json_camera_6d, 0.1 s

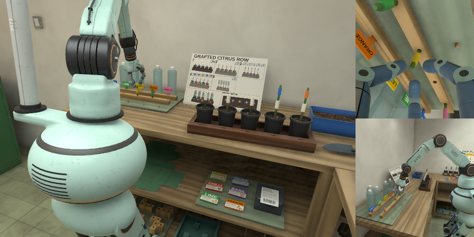R -233 -198 1383, 7 76 65, -97 20 -14, 27, tips 0 -22 146, 19 11 146, -19 11 146. Base. Camera 474, 2 -92 -39
{"arm": {"position": [-0.233, -0.198, 1.383], "rotation": [0.234, 0.617, -0.751, -0.970, 0.202, -0.136], "gripper": 0.027, "thumb": [0.000, -0.022, 0.146], "index": [0.019, 0.011, 0.146], "middle": [-0.019, 0.011, 0.146]}, "base": [0.000, 0.000, 0.000]}

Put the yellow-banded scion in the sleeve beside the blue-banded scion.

{"arm": {"position": [-0.232, -0.188, 1.395], "rotation": [0.234, 0.617, -0.751, -0.970, 0.202, -0.136], "gripper": 0.020, "thumb": [0.000, -0.021, 0.146], "index": [0.018, 0.010, 0.146], "middle": [-0.017, 0.010, 0.146]}, "base": [0.000, 0.000, 0.000]}
